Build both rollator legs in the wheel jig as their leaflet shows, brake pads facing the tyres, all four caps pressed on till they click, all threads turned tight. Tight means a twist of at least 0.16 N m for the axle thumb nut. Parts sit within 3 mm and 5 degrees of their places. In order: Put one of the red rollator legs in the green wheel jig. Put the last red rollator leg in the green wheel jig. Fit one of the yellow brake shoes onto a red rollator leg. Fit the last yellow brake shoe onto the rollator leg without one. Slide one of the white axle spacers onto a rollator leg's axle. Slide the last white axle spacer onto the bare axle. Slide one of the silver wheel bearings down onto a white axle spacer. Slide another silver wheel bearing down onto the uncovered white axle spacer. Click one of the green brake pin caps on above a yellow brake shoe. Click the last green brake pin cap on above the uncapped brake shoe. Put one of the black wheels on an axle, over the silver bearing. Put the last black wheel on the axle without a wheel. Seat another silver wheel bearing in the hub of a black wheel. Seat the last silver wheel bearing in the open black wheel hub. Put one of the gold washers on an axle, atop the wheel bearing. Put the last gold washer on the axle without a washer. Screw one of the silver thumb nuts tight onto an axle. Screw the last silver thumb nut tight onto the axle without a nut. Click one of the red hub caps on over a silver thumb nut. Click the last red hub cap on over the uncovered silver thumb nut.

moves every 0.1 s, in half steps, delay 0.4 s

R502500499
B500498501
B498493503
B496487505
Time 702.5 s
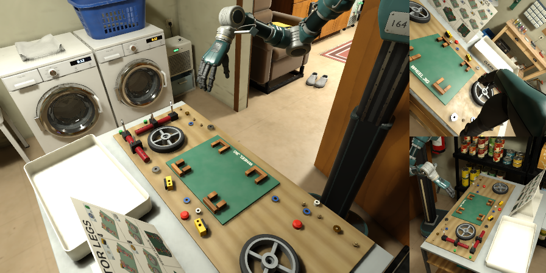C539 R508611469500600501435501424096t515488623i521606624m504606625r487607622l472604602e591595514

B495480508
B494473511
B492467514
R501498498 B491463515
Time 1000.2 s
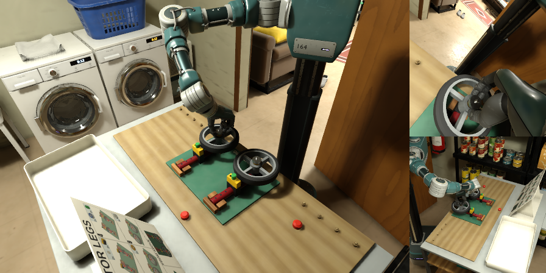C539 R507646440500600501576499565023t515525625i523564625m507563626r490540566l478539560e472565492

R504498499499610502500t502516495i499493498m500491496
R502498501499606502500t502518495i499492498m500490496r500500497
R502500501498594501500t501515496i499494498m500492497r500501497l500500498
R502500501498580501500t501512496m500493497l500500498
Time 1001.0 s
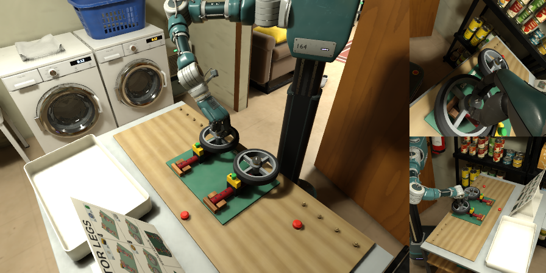C539 R506646440499600501575501434020t515529624i524564625m506564625r490540560l479540554e474565527

R504500501500562500500r500501499l500501499
R502500501501564502500m499492497r500501499
R502500499501564502500t502514496i499494498m500491497
R502500499501572502500t502513496m500492497r499501499
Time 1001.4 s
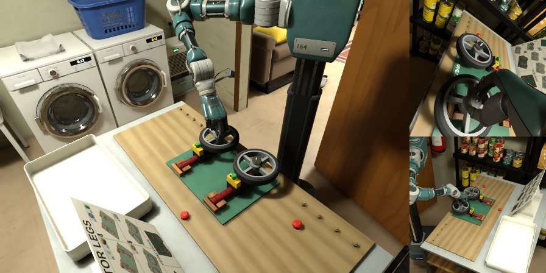C539 R506646440500600501535501406020t515529624i523564625m507565626r490541557l478541552e476565534

R502500499498586501500t501512497i499495498e485514448
R502498499498598501500t501513496i499494498
R502498499501606502500t501515495i499493498m500491496
R502500499501610502500t502517495e486538379
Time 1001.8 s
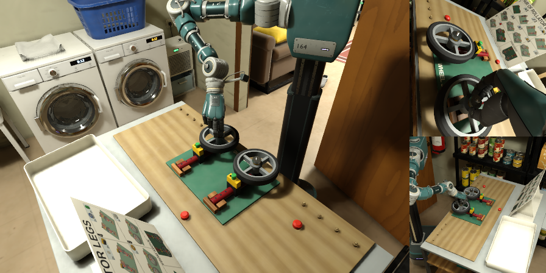C539 R507646440500600502483502401020t515529624i523564625m506564625r490542556l478542551e476566533

R502498499501610502500i499493498m500491496
R502498501501610502500t502518494
R504498501502612501500e514542404
R504498501502602501500e515526421
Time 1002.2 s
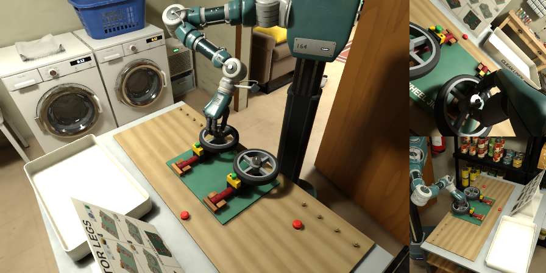C539 R506646440501600501422501437020t514529624i523564625m506564625r489543556l478542551e473571518

R504498501502574501500e509504445
R504498501502550499500e504486463
R502498501502544499500t502516495e503484472
R504498501500540500500t502511498i499495499m499493498e502488479
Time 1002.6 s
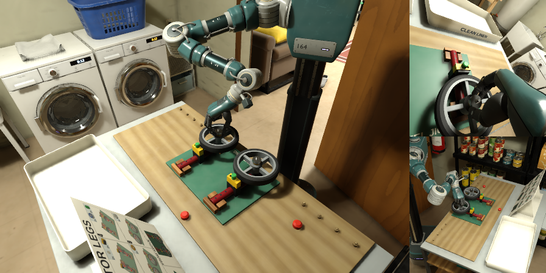C539 R506646440500600500401500512019t514529624i523563625m507564625r489543556l478542551e474580495

R504498501500524500500t502511497
hold
Rt501512497
hold
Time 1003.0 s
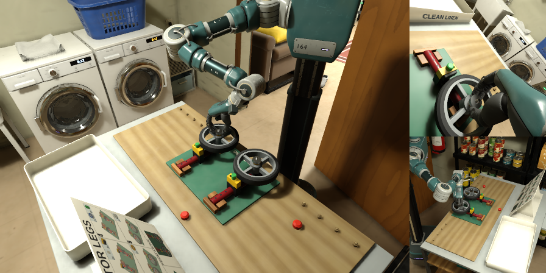C539 R506646440500600501411500546020t514529624i523564625m507564625r489543556l478542551e475579485

Rt500508498i500497499m500495498
R502498501500494500500t500502500i500499500m500499500
R502498501500488500500t500499500i500501500m500501500
R502498501500478500500t500498500i500502500m500502500
R502498501500460500500t500498500i500502500m500502500
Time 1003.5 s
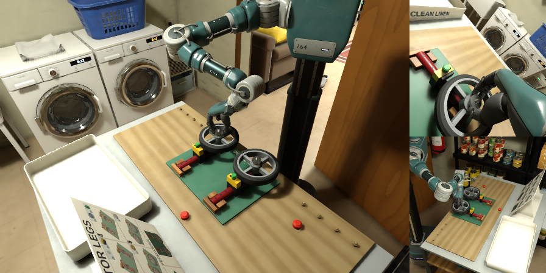C539 R506646440500600501417500555020t515529624i523564625m506564625r489543556l478542551e476579484

R502498501500428500500t500498500i500503500m500503500e490474530
R502500501500404500500t500497500i500503500m500504500
R502500501500392500500r500498502l500499502
R502498501500390500500i500502500r500499503l500499503e485464602
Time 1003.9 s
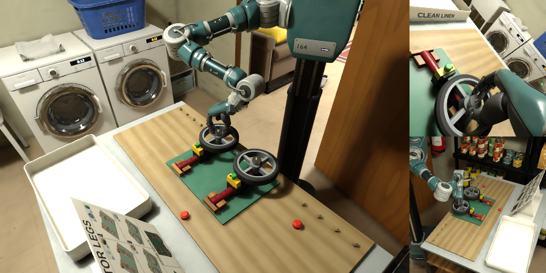C539 R507646440500600501412500548023t516527625i524566625m506566626r489543556l478542551e475578485

R502498501500390500500r500498507l501498506
R502498499499390498500l501499503
R502498499499390498500e514470637
R502498501498394499500r500500502l500500502
